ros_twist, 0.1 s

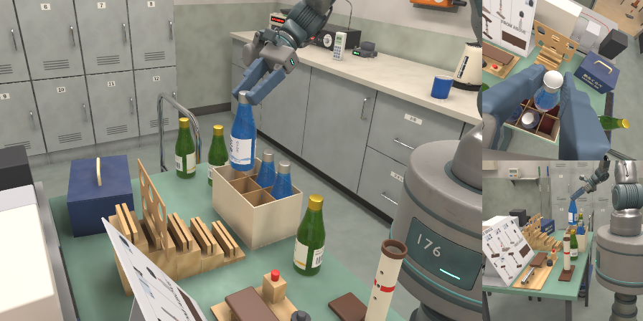R 326 -458 345, 78 4 -62, 7 -100 2, 28. Base. Camera 840 244 628, -53 -71 -46, -81 58 3

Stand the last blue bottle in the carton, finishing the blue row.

twist: {linear: {x: -0.143, y: -0.125, z: -0.041}, angular: {x: -0.05, y: -0.01, z: -0.66}}
gripper: {position: 0.001}
cmd_vel: {linear: {x: 0.000, y: 0.000}, angular: {z: 0.00}}
